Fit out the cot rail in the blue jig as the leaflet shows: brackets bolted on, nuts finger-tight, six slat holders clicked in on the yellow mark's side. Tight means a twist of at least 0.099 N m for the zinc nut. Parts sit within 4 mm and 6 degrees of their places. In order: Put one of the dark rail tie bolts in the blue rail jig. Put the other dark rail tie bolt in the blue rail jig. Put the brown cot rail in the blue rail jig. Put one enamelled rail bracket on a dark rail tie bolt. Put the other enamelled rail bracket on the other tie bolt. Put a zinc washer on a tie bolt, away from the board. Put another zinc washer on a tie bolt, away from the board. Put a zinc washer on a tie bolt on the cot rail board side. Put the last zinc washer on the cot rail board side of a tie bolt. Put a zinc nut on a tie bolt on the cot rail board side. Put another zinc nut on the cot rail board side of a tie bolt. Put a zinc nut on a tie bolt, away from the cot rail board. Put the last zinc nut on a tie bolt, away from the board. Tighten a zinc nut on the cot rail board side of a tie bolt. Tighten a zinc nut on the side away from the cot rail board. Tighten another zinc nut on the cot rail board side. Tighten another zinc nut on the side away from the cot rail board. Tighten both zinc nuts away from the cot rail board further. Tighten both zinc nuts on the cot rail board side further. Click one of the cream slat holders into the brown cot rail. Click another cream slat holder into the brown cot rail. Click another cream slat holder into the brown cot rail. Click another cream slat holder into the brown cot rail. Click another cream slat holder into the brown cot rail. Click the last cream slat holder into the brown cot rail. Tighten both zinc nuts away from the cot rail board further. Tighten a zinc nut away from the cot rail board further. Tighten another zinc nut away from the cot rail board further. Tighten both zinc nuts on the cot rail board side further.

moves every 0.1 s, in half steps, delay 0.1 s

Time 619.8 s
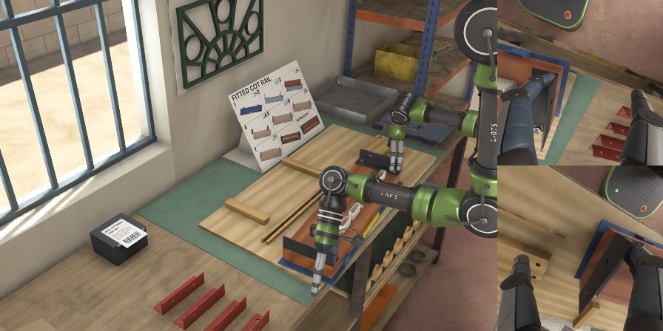C533 R619737629500600499486499401126t500414641i512562647m488572645e679666554 L543737494501600502459502409126t500586640i512456649m488426646e620665462

R541504472502588498500 L468506515496562504500
R538504468502590496500 L468508518496564504500
R536502466502590496500i500500502 L469508521498564504500
R534502464500590496500 L473506525498564504500
R531500461500586496500 L477506526499562506500
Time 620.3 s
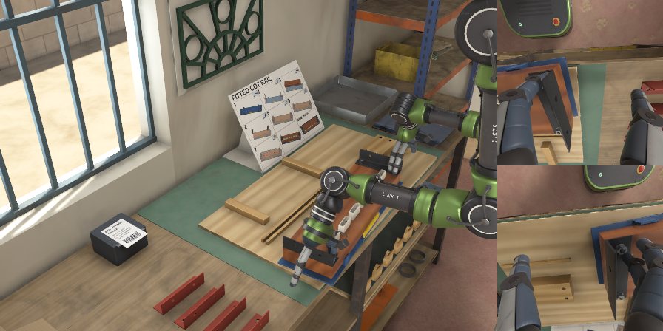C533 R627737624498600500432499427126t500414641i512584640m488569646e679666554 L538737498502600501424502435126t500586640i512451649m488426646e620664461

R523496470500564496500 L482502520499548506500
R514494479500538496500 L487500513499530506500
R505494489498516498500 L491500505499516506500
R503496492498506498500i500499501 L494500499
Ri500498501
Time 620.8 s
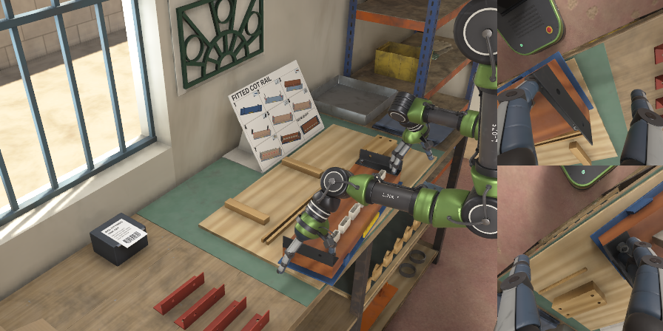C533 R631737619499600500408499461126t500414641i512575646m488565647e678666554 L535737502501600500408501461126t500586640i512450649m488426646e621664461

Ri500497501
Ri500496501
hold
R500496498500496500500 L497496494500498502500
R498488502500490500500 L497488492500492502500
R495480509500476500500 L502480484500478502500
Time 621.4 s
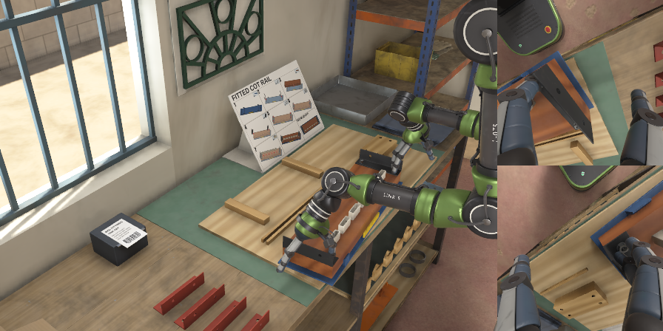C533 R632737618500600499407499462126t500414641i512573646m488559648e678666554 L535736503500600501408500462126t500586640i512450649m488426646e621664461

R488474519502456500500 L509474475498458502500
R481478526502438500500i500502500m500499500 L516478466498440500500
R475482529502426500500i500503500 L525482461498428500500
R473490527502424500500 L529488461500426500500
R471494525502428500500i500502500 L530494465500428500500
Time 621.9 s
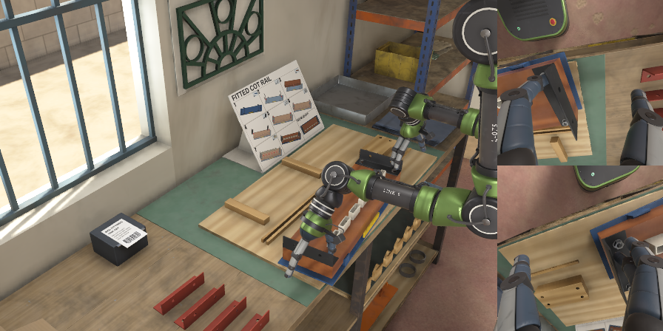C533 R629733623500600499424499434126t500414641i512573647m488559648e679666554 L537733499499600501424500435126t500586640i512453650m488426646e621664461

R476496517502444500500 L525498473498444500500
R485498508502466500500 L516500482498466498500
hold
hold
L501500492498500500500
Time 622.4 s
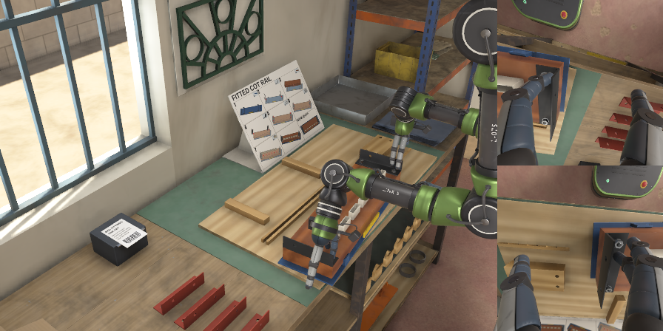C533 R624732627500600500453500412126t500414641i512575646m488558648e679666553 L542732495499600501453500412126t500586640i512454649m488426646e621664461

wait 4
R500498496
hold
hold
R500498496 Li500493502m500507501
hold
Li500491501m500507501
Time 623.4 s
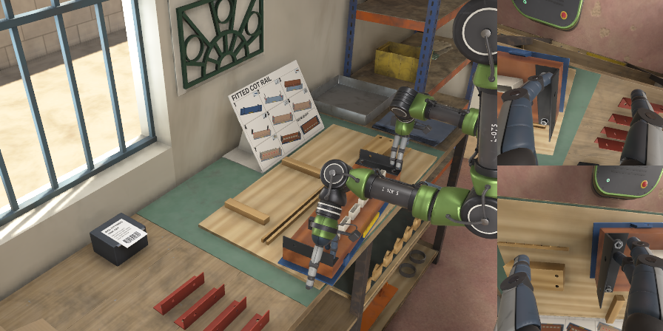C533 R624732626500600500453500412126t500414641i512575646m488558648e680666553 L542732494499600500453500412126t500586640i512451650m488429647e621664461

Li500487499m500507500
Li500483497m500507500
L502498500i500483496m500507500
Li500485495m500508499
hold
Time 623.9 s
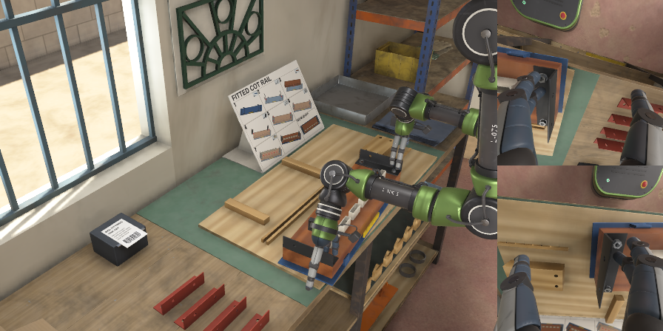C533 R624732626500600500453500412126t500414641i512575646m488558648e680666553 L542732494499600500453500412126t500586640i512431648m488440647e621664461

hold
hold
Li500499500
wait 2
L508504497500488500500
L515510496500476500500
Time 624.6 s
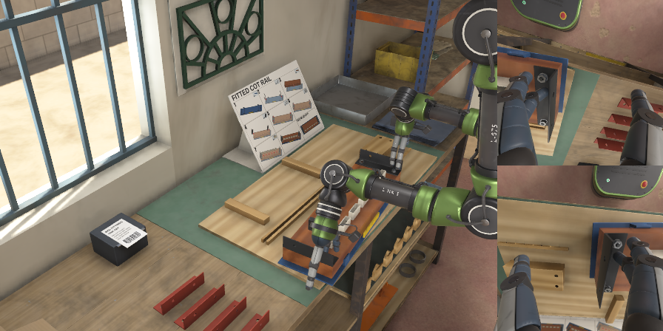C533 R624732626500600500453500412126t500414641i512575646m488558648e680666553 L542732494499600500453499412126t500586640i512424646m488446647e621664461

L519514492500468498500
L519516492502466498500
L513520493502474498500
L508524497500484500500
L504518498
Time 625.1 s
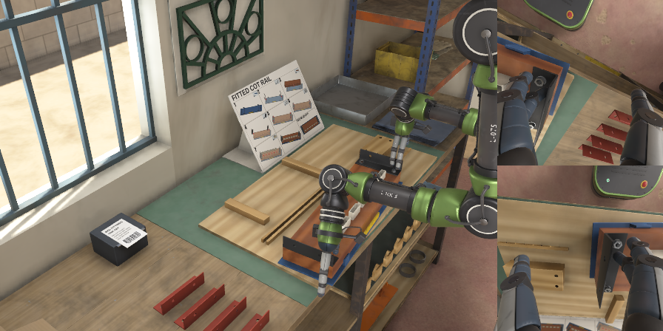C533 R624732626500600500453500412126t500414641i512575646m488558648e680666553 L545736493500600500472500404126t500586640i512424646m488446647e620665462

L504510498
hold
Lm500501501
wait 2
Li500505500m500496502
Li500507501m500499503
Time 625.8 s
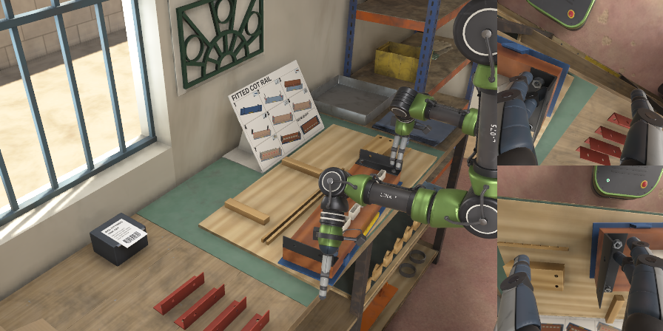C533 R624732626500600500453500412126t500414641i512575646m488558648e680666553 L545737493500600501474501403126t500586640i512424646m488445647e620665462

Li500507501m500500503
L502506498498500500500i500510501m500498502
L502506498i500512502m500494501
Li500514502m500489499
Li500518503m500484497
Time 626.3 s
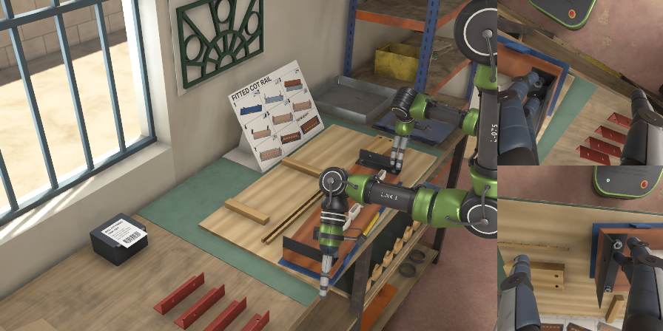C533 R624732626500600500453500412126t500414641i512575646m488558648e680666553 L545737493500600502474502403126t500586640i512433646m488446650e620665462

Li500520502m500478494
Li500521502m500474492
Li500516500m500474492
Li500509498m500475490
Li500504497m500490496
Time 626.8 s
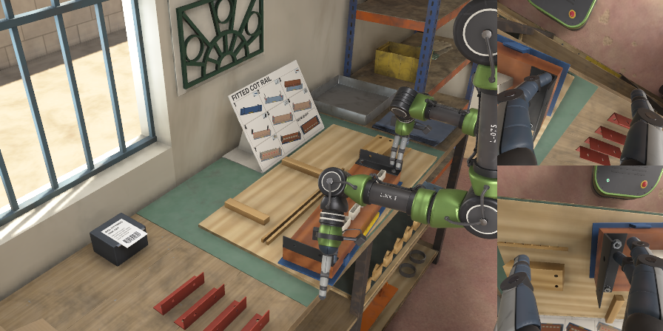C533 R624732626500600500453500412126t500414641i512575646m488558648e680666553 L545737493500600502474502403126t500586640i512451648m488422643e620665462

Li500500496m500504502
Li500493497m500510505
L494502499498514500500i500488499m500511506
L481500506500538500500i500488501
L472500515500558500500i500494502
